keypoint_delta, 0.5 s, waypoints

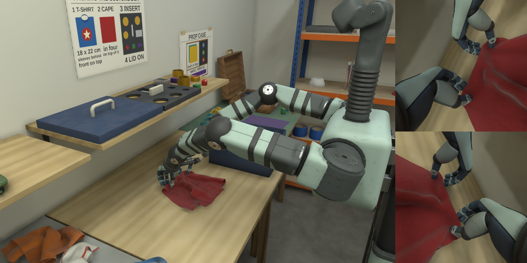R -62 666 1140, 0 100 0, -100 0 4, 20, tips 13 23 104, 18 56 105, 4 56 105, -11 56 102. L -118 666 1045, 0 100 0, 59 0 -81, 20, tips 13 -23 105, 17 -55 106, 3 -56 105, -10 -56 102. Base. Camera 693, 0 39 92, 100 0 0

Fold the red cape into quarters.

R520452508507500498492500502t500496500i500504500m500504500r500504500 L514466498499500490498500507t500504500i500496500m500497500r500496500 B500500500
